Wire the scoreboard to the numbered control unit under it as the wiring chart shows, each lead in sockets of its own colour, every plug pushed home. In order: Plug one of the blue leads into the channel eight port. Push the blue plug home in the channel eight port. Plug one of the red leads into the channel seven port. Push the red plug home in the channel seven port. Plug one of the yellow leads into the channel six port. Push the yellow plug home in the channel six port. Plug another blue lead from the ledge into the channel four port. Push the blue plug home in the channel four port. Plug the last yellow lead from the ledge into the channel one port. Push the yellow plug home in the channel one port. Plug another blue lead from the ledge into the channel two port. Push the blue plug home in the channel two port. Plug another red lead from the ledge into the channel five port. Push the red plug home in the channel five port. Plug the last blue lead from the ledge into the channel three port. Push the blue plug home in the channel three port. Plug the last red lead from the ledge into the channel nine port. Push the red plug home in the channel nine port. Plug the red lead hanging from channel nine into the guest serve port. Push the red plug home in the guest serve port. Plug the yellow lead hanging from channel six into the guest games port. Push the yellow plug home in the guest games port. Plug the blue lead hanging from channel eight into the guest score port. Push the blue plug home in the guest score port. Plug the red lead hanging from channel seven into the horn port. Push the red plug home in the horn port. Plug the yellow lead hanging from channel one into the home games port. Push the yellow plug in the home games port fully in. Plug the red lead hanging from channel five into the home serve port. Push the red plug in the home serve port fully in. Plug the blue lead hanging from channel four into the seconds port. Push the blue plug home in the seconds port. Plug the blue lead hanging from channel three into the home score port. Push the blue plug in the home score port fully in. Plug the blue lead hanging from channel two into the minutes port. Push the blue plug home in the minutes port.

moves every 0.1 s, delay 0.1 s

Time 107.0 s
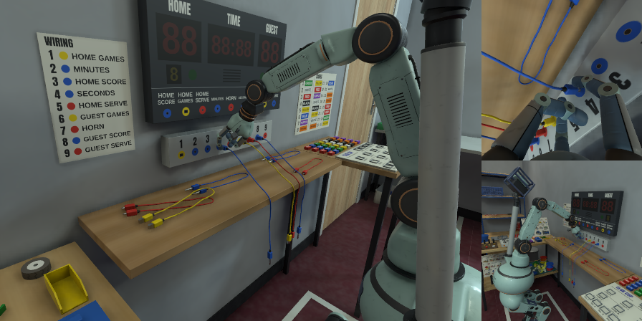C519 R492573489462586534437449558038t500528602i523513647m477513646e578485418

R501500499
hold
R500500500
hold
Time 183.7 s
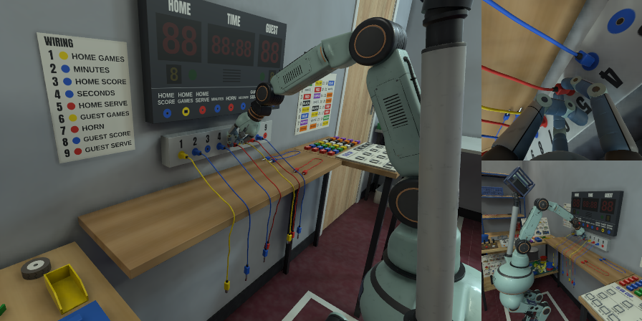C519 R497573504456580541441440554020t500528603i513500645m487501645e578486422

hold
hold
hold
hold
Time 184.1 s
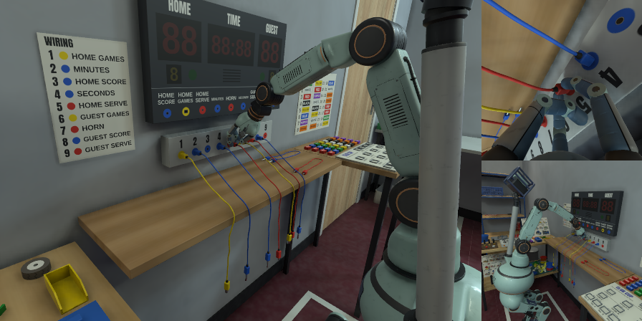C519 R497573504456580541441440554020t500528603i513500645m487501645e578486422

Rt500499497i505504500m495503500
Ri506504499m494504499
Ri506504499m494504499
Ri506504499m494505499
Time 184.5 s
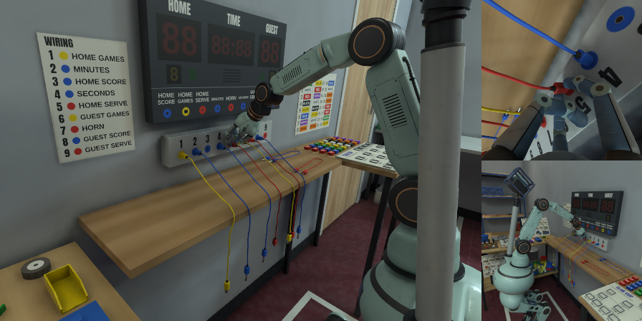C519 R496573505456580541441440554025t500527600i517503644m483503644e578486422

Rt500501500i508508501m492508501
Rt500501501i505508503m495507503
Rt500501502m498505503
Ri500503502m500503502
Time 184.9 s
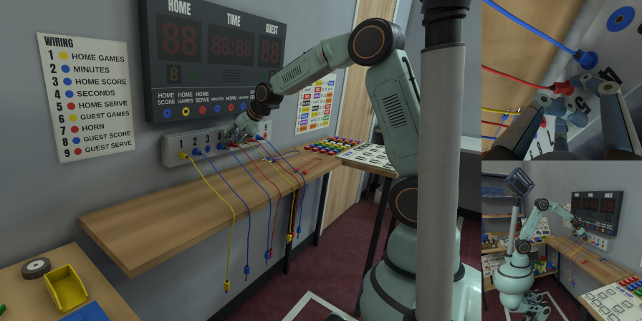C519 R496573505456580541441440554038t500528600i524511645m476511645e578486422

Rt500500502i499502501
Rt500500501m501501500
Ri499501500
Ri499502500
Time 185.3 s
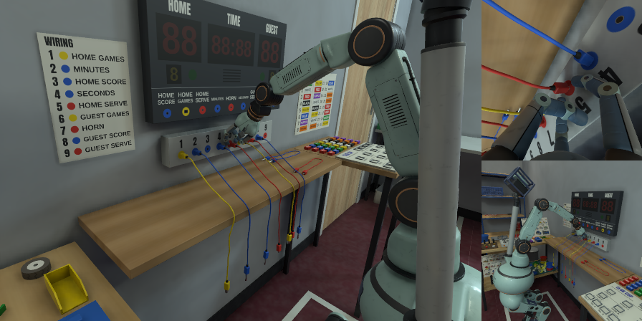C519 R496573505456580541441440554038t500528602i524512647m477513646e578486422

Ri498502500m501501500
Ri498503500
Rm501502500
Ri499503500
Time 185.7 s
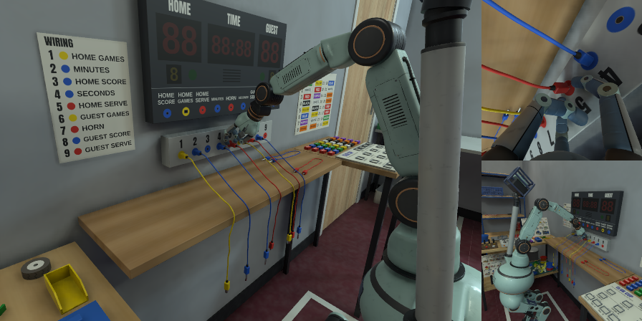C519 R496573505456580541441440554038t500528603i522513646m477513646e578486422

Ri500503500m500502501
Ri501503500
Ri502503501m499501501
Ri503502501
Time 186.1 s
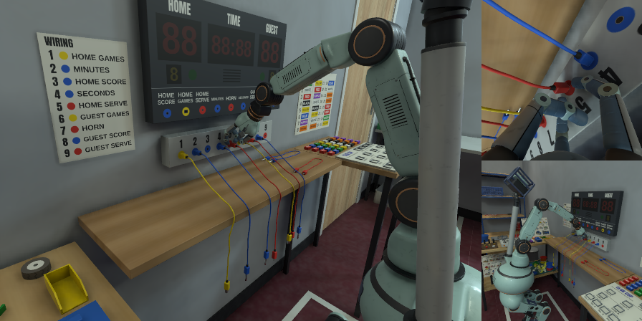C519 R496573505456580541441440554038t500529602i522514646m478513647e578486422

Ri504502501m498501500
Ri505501502m497501500
hold
hold
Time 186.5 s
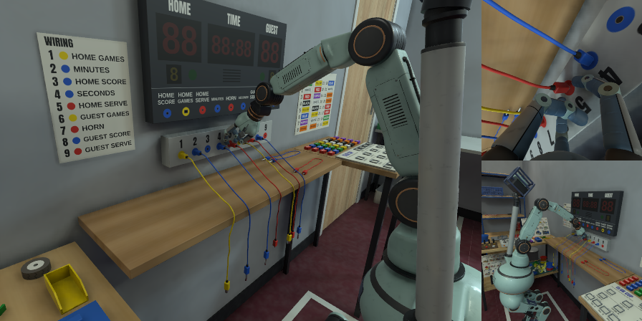C519 R496573505455580541441440554039t500529602i525513647m476513647e578486422

R501501499499500499500
R503501497498500498500
R507501494496500496500i496500498m502499500
R510502492495500493500m502499500
